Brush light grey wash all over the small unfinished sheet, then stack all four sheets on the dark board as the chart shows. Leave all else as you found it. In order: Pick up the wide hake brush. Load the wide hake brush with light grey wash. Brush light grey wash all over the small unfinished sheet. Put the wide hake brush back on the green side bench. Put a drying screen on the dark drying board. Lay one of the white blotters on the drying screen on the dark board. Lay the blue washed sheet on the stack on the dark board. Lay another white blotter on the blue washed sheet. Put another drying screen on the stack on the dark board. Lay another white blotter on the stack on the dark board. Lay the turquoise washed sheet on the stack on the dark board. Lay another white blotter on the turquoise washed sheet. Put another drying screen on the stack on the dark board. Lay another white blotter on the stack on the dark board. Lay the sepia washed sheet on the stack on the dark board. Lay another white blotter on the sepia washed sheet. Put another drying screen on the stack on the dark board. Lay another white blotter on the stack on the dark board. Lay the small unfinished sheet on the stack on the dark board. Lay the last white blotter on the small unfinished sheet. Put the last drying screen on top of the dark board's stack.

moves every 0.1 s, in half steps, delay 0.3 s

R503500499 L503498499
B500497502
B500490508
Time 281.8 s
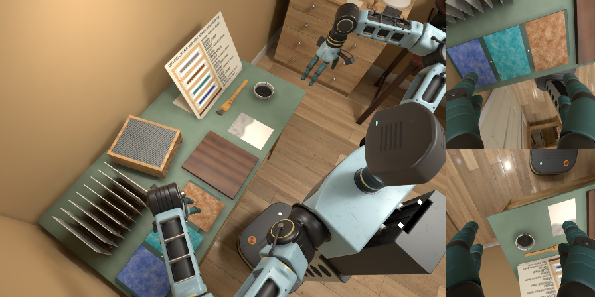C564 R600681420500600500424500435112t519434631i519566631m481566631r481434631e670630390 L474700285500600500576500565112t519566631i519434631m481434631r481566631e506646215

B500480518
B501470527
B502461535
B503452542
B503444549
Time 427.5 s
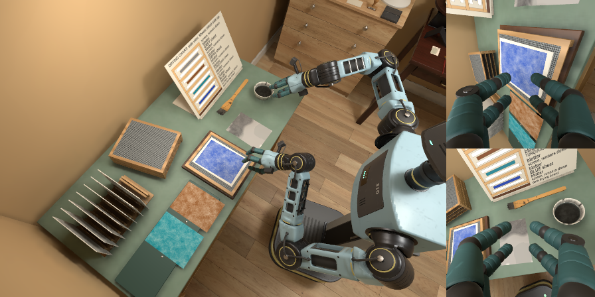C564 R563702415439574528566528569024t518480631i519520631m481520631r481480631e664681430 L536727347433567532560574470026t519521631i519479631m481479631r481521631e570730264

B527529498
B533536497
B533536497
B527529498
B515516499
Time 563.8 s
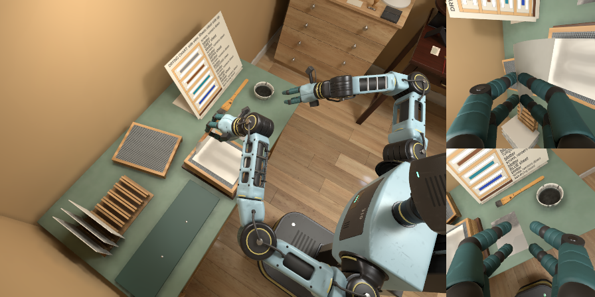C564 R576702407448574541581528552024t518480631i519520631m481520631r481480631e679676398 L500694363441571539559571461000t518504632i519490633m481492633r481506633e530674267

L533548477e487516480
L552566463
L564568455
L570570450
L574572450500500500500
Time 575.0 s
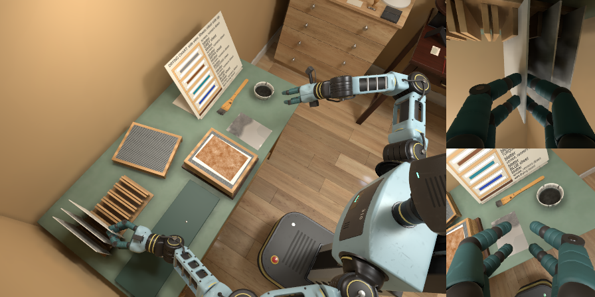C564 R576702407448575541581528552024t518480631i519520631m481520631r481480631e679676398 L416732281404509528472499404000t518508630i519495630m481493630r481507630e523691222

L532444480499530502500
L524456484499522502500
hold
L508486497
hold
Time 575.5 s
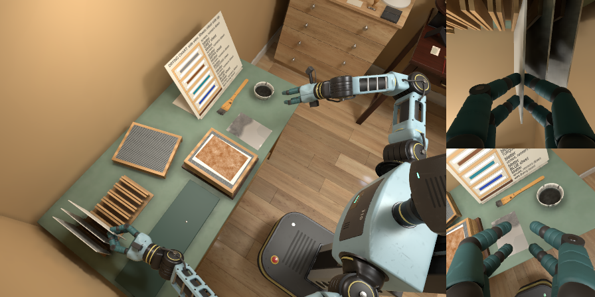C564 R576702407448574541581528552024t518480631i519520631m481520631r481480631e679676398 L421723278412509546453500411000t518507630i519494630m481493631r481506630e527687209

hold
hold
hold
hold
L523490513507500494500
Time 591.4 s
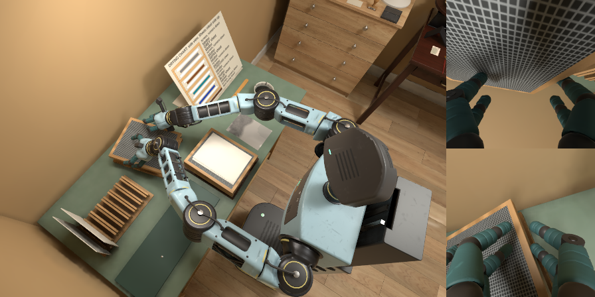C564 R432738396425561524555539574024t518480631i519520631m481522632r481480631e549690386 L420738360429567522483514403093t518555630i519447631m481446631r481553631e492685280

R529446486m500491497 L525444491502504501500
R547422480500506500500 L540422486502506501500t500493501
R560414475498508499500 L552414482500508500500
R573420473498510499500r500500501 L564420481500510500500t501493501
R578436473498510499500 L566434481500510500500t501492501i500501500e486452454
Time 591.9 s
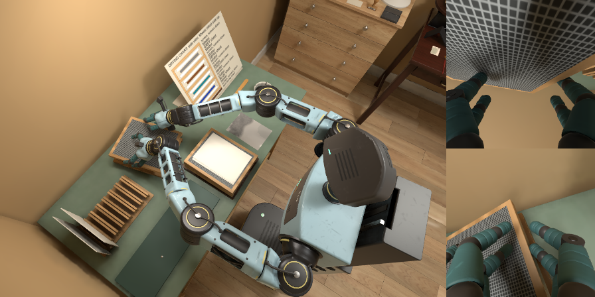C564 R435732395425561525556538574024t518480631i519520631m481521631r481480631e552686391 L422732359429566524481514403093t518555631i519447631m481447631r481554631e490681276

R560456479 L553456487e493468465
R538476485 Lt500492502e498480484
hold
Rm500491498 L506496500501500498500
hold
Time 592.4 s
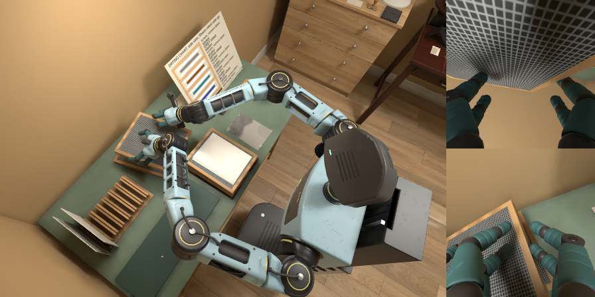C564 R447721391427561529560538570024t518480631i519520631m481521631r481480632e560679400 L432720356430566527476514404090t519554631i519447631m481447631r481554631e487673267

Rr500500499
Rm500490497
hold
Lt500493500 B499500500
Rm500489497 B498500499
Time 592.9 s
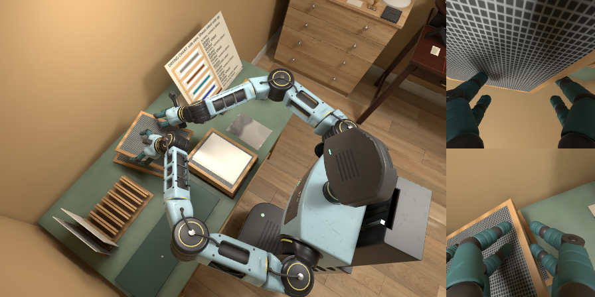C564 R448721391427562529560538570024t518480631i519520631m481521631r481480631e560679400 L432720356431567527476514404090t519553632i519447631m481447631r481554631e487673267

B496500498
B495500497
R502496494499500502500 Lt500494501 B494500497
Rm500489496 B493501497
R500498496 B491501496
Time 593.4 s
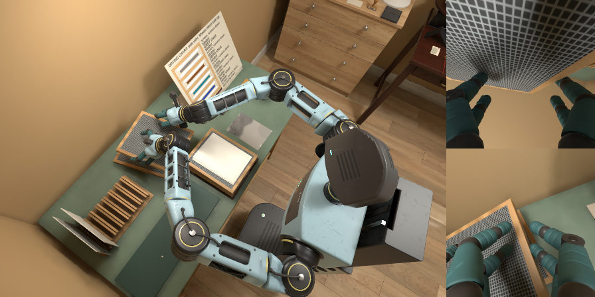C564 R449721391427562529561538570024t518480631i519520631m481521631r481480631e562679400 L434720356431567527476514404089t519553631i519447631m481447631r481554631e488673267

B490501495
B490500495
B489500495
B489500495
Rm500490497 B489501495
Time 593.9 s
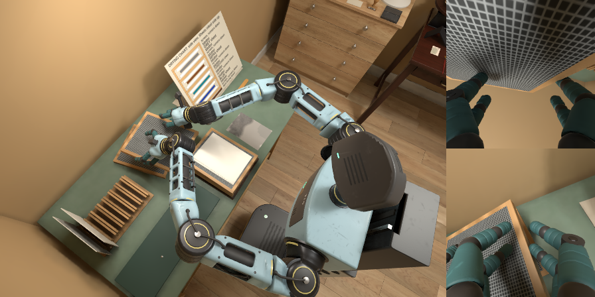C564 R455720391427562531562538569024t518480631i519520631m481520631r481480631e567679398 L439720356431567529474514404090t519553631i519447631m481447631r481554631e492673266

B489501495
B489501495
B490500495
L506498502 B491500495
B492500496
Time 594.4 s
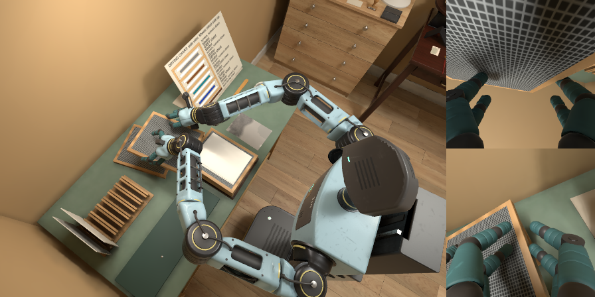C564 R461721391428562532563538568024t518480631i519520631m481520631r481480631e574679395 L445720356432567530472514405090t519553631i519447631m481447631r481554631e496673265

Lt500493501 B493501497
B494501497
B495500498
hold
B499500499
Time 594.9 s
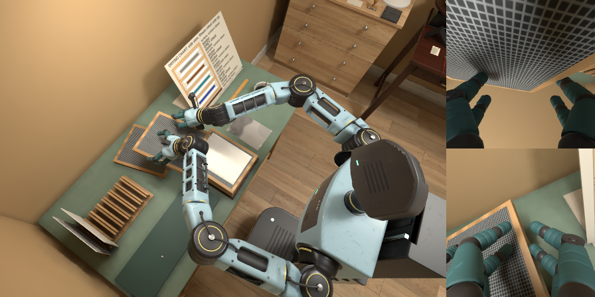C564 R466721391428562533564538567024t518480631i519520631m481520631r481480631e579679393 L449720356432567531471514405090t519553631i519447631m481447631r481554631e499673264

Li500499500 B499500499
Rm500490498 B498500499
B497500499
B495501498
Rm500490497 B493501497
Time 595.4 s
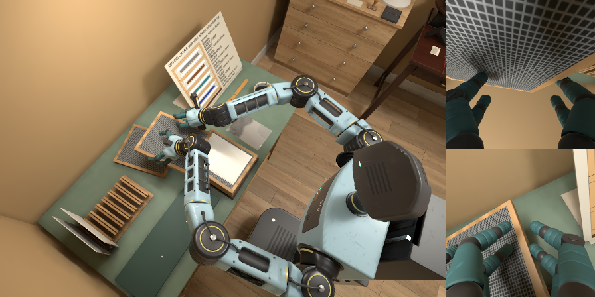C564 R467721391429562533564538567024t518480631i519520631m481520631r481480631e580679393 L450721356432567531471514405090t518553631i519447631m481447631r481554631e500673264

Lt500492502 B492500496
B491500496
B490500495
Rm500490496 B490501495
Lt500493501 B490501495
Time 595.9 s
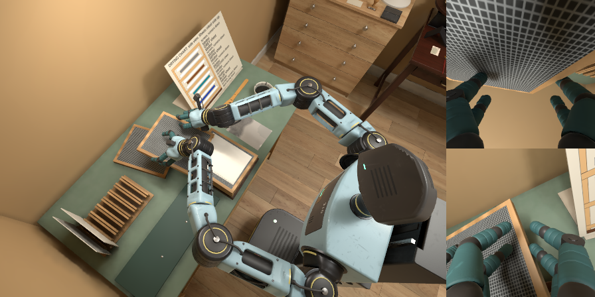C564 R471720390429562534565538566024t518480631i519520631m481520632r481480631e584679392 L454720356432567532470514406090t518553632i519446631m481447631r481554631e503673263

B489501495
Lt500493500 B489500495
B489500495
B490501495
Rm500489497 B491501495
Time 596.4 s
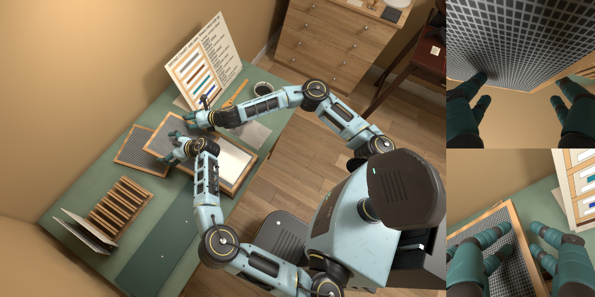C564 R478721389430562535566538565024t518480631i519520631m481520631r481480631e591679389 L460720356433567533468514406090t518553632i519446631m481447631r481554631e507673262

Lt501493501i500501500 B492500496
B493500497
B495500498
B497500498
hold
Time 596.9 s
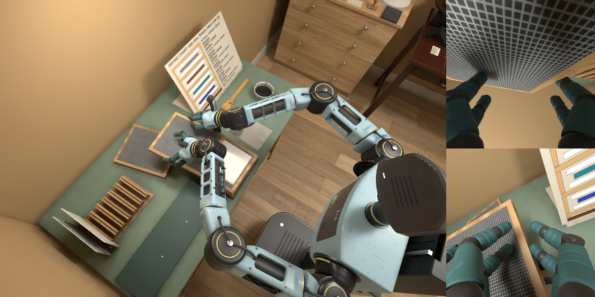C564 R483721389430562536567538564024t518480631i519520631m481520631r481480631e596679387 L464720355434567534467514407090t519553631i519447631m481447631r481554631e510673261

B498501499
Rm500489496 B496501499
Lt500493501 B495500498
hold
hold
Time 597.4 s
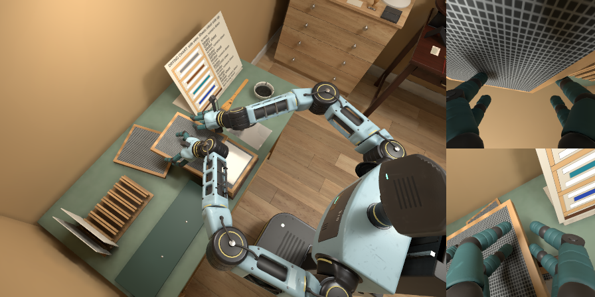C564 R484721389430562537567538563024t518480631i519520631m481520631r481480631e598679386 L466721355434567534466514407090t519553631i519447631m481447631r481554631e511673261

Lt500493501
Rm500490497
hold
hold
hold
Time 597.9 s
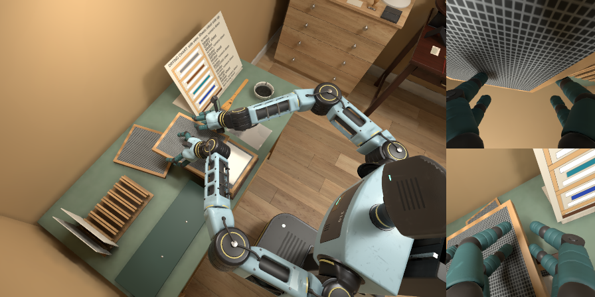C564 R486721389430562537567538563024t518480631i519520631m481520631r481480631e599679385 L467721355434567534466514407090t519553631i519447631m481447631r481554631e512673261

hold
hold
R528498485500502500500 L528496494500504500500
R555496475500506500500 L553496487500506500500t499493501
R582500468499508502500 L575498479502508501500
R594504465499510502500 L588504475503508499500
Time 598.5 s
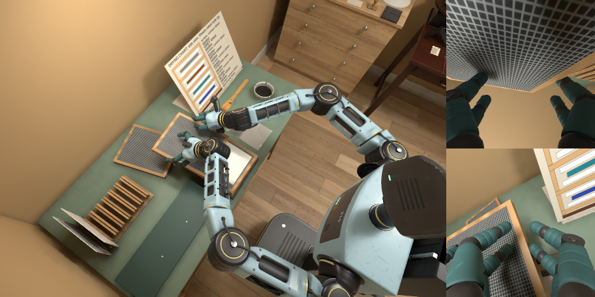C564 R486721389430562537567538563024t518480631i519520631m481520631r481480631e599679386 L467720355434567534466514407090t519553631i519447631m481447631r481554631e512673260

R601512463497510501500 L596512476501508498500
R607520464498510499500 L600520476501510498500t501493501e495496485
R612524463498508499500 L607524476e497496490
R611524465498508499500 L607524476500508500500e500494496
R584518474 L583518482
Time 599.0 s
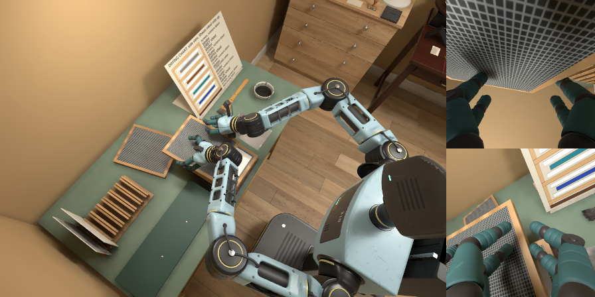C564 R501722384432561541570539560024t518480631i519520631m481520631r481480631e610679392 L481721351436566538461514409090t518553631i519447631m481447631r481554631e510672255

R551510482 L550510488501504498500
L523504496501502498500
hold
hold
hold
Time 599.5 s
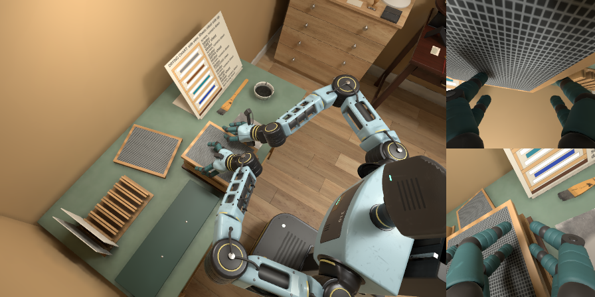C564 R518725379433561543572539557024t518480631i519520631m481520631r481480631e618680396 L496725348437566541457514411090t519553631i519447631m481447631r481554631e510671254

R502510494 L506508500
R503522493500502500500 L504522500
R503532493 L504532500500502500500
R503534493 L504534501t500492501
R502530494 L504530501
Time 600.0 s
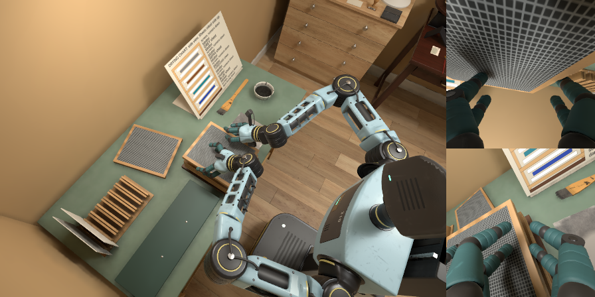C564 R518726379434562543573538557024t518480631i519520631m481520631r481480631e618680396 L496726348438567541457514411090t519553631i519447631m481447631r481554631e510671254

R502524494 L504524501
R500516496
L504508500
hold
hold
